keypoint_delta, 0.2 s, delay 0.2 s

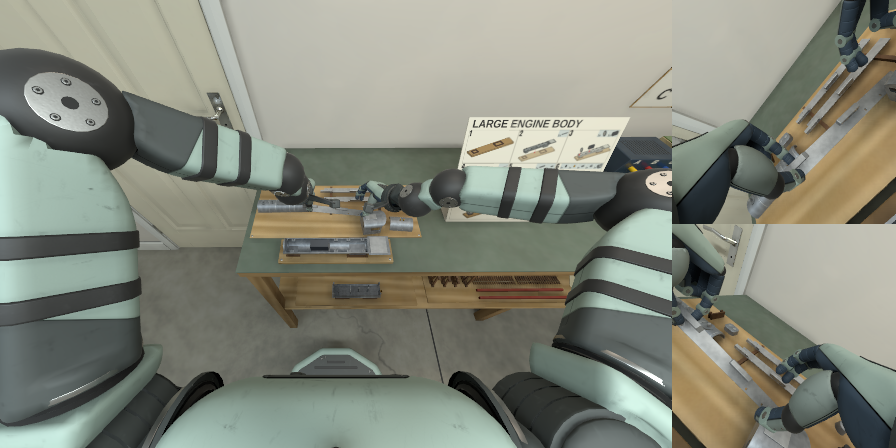R 73 497 409, -39 92 7, -12 -12 99, 42, tips 13 12 105, 20 67 106, 5 65 105, -8 34 55. L -72 491 405, 0 100 1, 0 1 -100, 3, tips 13 -27 104, 14 -48 104, 6 -37 54, -8 -36 48. Base. Head 0 55. Camera 1454, 0 82 57, 100 0 0

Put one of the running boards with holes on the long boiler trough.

R496520502445471516444466484t500508500i500491500m500493500r500500500 L500500500500500504500500495t500495498i500504499m500500500r500500500 B500500500
